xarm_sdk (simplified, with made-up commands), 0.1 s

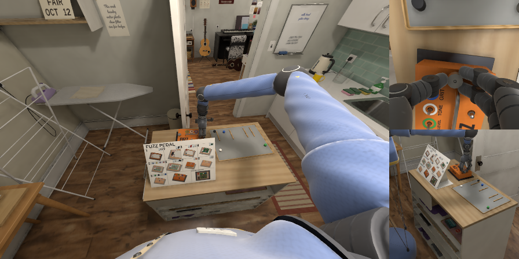R 820 -158 81, 0 0 -100, -100 5 0, 16, tips 0 -21 175, 15 17 177, -15 18 177. Base. Camera 138 -17 867, 68 -9 -73, -13 -99 0
arm.set_servo_cartesian([820.1, -158.1, 80.7, 179.8, 0.0, -93.1])
arm.set_gripper_position(90)
arm.move_thumb(0.0, -21.4, 174.7)
arm.move_index(15.2, 16.9, 176.6)
arm.move_middle(-15.2, 17.6, 176.8)
base.move(0.0, 0.0, 0.0)

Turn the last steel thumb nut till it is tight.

arm.set_servo_cartesian([820.2, -155.8, 80.3, 179.8, 0.1, -77.6])
arm.set_gripper_position(104)
arm.move_thumb(0.0, -21.9, 174.8)
arm.move_index(15.2, 20.6, 177.5)
arm.move_middle(-15.2, 17.8, 176.0)
base.move(0.0, 0.1, 0.0)
